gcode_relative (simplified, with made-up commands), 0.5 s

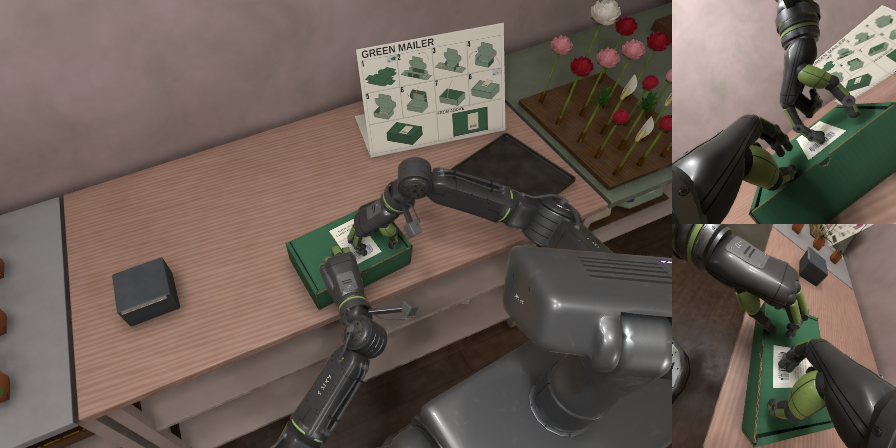R 500 -50 917, -6 -15 -99, 44 88 -16, 50, tips 15 14 124, 24 78 126, 6 79 125, -10 40 66, -22 39 60. L 494 44 921, 65 -14 -75, -73 15 -66, 18, tips 15 -30 125, 24 -63 125, 6 -63 125, -10 -40 66, -21 -39 60. Base. Camera -9 271 1806, 55 -24 -80, -47 -88 -6

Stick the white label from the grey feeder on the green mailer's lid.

T1 G91 G1 X-8.0 Y-47.9 Z36.3 A0.0 B0.0 C0.0 S85.3
T1 M100 (thumb) -0.1 -16.7 -0.1
T1 M100 (index) -0.3 17.1 -0.9
T1 M100 (middle) -0.9 15.9 -1.4
T2 G91 G1 X5.4 Y33.4 Z38.3 A0.0 B0.0 C0.0 S61.3
T2 M100 (thumb) 1.9 11.9 -1.0
T2 M100 (index) 0.0 -20.9 0.0
T2 M100 (middle) 0.2 -21.9 0.0
